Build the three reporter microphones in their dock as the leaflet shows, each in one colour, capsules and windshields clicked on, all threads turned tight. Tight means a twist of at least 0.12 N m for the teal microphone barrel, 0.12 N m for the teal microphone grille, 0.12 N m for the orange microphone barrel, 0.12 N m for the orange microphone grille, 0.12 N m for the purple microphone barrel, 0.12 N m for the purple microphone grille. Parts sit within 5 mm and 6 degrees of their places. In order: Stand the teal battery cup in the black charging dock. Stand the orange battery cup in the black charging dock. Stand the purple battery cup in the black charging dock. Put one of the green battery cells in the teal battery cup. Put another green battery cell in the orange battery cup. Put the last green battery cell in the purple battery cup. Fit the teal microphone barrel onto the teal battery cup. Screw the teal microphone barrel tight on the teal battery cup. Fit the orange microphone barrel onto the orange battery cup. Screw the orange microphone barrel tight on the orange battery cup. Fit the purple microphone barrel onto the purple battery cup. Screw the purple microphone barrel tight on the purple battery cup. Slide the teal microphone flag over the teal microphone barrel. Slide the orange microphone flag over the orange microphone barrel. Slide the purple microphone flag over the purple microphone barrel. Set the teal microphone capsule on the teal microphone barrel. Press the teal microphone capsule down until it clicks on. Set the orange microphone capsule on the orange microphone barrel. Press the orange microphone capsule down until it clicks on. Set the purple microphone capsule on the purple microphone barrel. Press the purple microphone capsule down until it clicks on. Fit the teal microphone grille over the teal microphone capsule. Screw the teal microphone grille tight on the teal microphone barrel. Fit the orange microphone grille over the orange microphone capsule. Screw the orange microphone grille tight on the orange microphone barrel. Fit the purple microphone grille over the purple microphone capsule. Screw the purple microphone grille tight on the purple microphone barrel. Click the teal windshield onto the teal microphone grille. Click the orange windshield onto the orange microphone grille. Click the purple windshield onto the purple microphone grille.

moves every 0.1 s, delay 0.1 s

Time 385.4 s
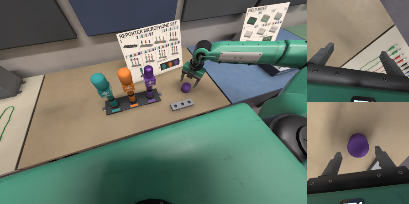C560 R555629357500600500581500441077e638552320 L362571292500600500443500418110e342550208

R501525499
R501523499
R500516499
R500508499
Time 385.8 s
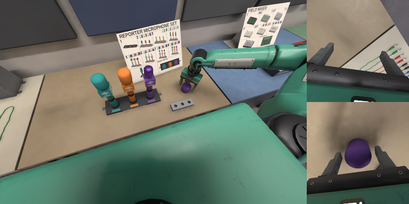C560 R555638357500600500581500441077e637555322 L362571292500600499443500418110e342550208

hold
hold
R501499500500500500469
hold
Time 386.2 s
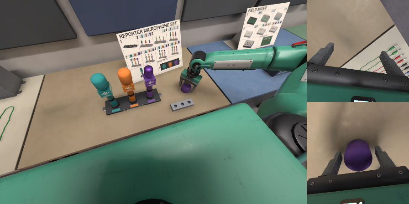C560 R555639357500600500581500441058e636555322 L362571292500600500443500418110e342550208

hold
hold
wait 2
R499489499
R496478498
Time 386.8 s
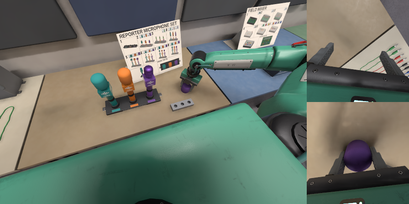C560 R555639357500600500581500441055e637555321 L362571292500600500443500418110e342550208

R488466496
R479457494e489485511
R473454493
R470455492
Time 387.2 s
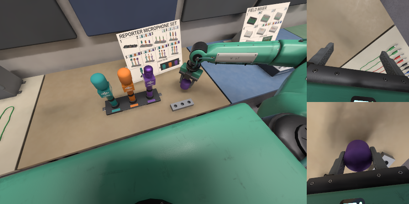C560 R547621355500600500581500441055e633549325 L362571292500600500443500418110e342550208

R469456492
R469456491
R469456491e476477518
R469455492e474474517
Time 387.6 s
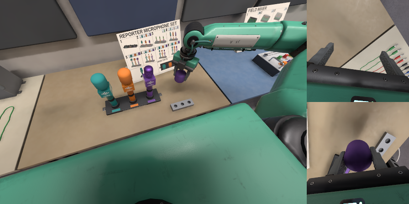C560 R535604352500600500581500441055e624541332 L362571292500600499443500418110e342550208

R470455492e474475515
R470456492
R470456491
R469457491
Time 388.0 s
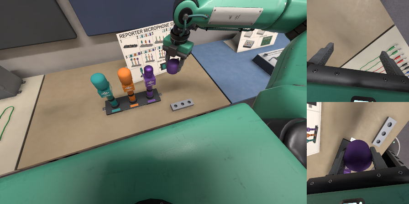C560 R521584348500600500581500441055e612529338 L362571292500600499443500418110e342550208

R468465491
R466475491500501500500
R463489491e462484512
R463500490e462489512
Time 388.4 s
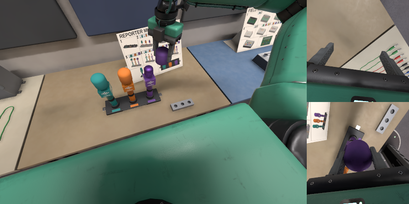C560 R506571345500600500581500441055e597521343 L362571292500600500443500418110e342550208

R472504492e471495509
R483503495
R494501497
hold
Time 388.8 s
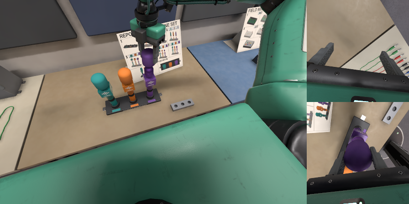C560 R495572342500600500581499441055e588519346 L362571291500600500443500418110e343550208

hold
hold
hold
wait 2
R502500499
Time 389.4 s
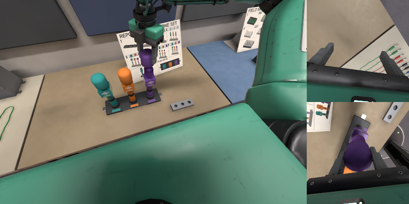C560 R495572341500600500581500441055e588519346 L362571291500600500443500418110e342550208

hold
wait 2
R503504500
R504510501501500500500
R503515500
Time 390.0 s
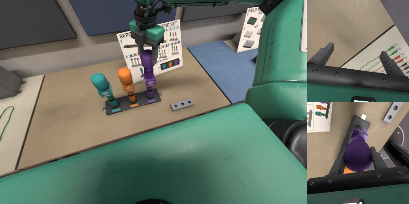C560 R496575342500600500581500441055e589520346 L362571292500600500443500418110e342550208

R502517500
R501518500
R501518499
R502518499
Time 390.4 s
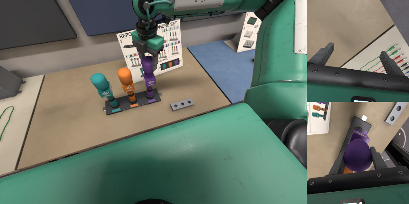C560 R496584342500600500581500441055e589524347 L362571292500600500443500418110e342550208

R502517499
R501513499
R501508500
R501506500
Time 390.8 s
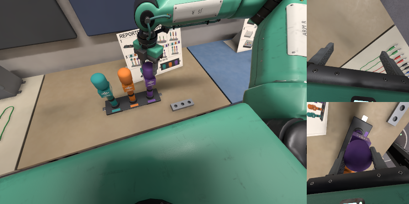C560 R496589342500600500581500441055e589527348 L362571291500600500443500418110e342550208

R502509500
R502512500
R502515501
R502517501
